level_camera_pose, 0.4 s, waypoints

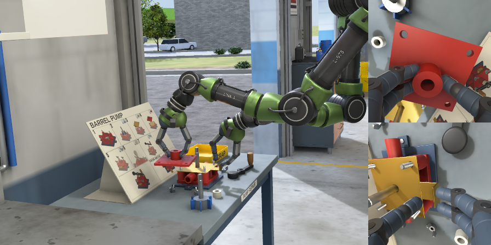R 103 455 1640, -37 91 17, 83 41 -38, 18, tips 0 -18 145, 12 17 147, -12 17 147. L -52 396 1536, 0 100 0, -100 0 7, 25, tips 0 21 144, 12 -21 146, -12 -22 146. Camera 546, -1 19 98, 100 6 0
R526614660463591517583541462018t500500500i500500500m500500500 L487599634500600500400500507025t500500500i500500500m500500500

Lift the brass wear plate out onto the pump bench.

R526618660463591517583541462018 L477617614500600500400500494010t500472487i500524490m500525489
